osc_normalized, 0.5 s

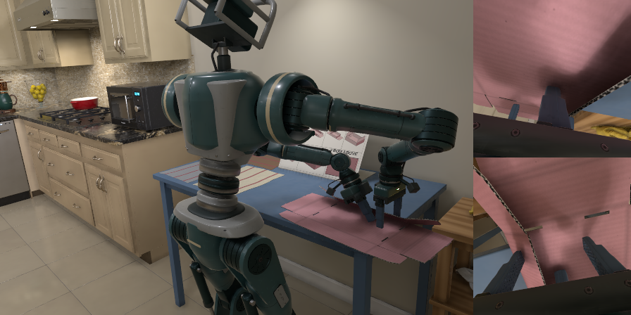R 392 -323 834, 1 0 -100, -100 9 -1, 91. L 395 -261 818, -1 -55 -84, 100 0 0, 0. Base. Camera -672 -778 1374, 65 70 -28, 72 -69 -7

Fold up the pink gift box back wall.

[0.106, -0.007, 0.154, -0.001, -0.032, -0.016, -0.64, 0.000, 0.000, 0.000, 0.000, 0.000, 0.000, 0.99, 0.000, 0.000, 0.000]
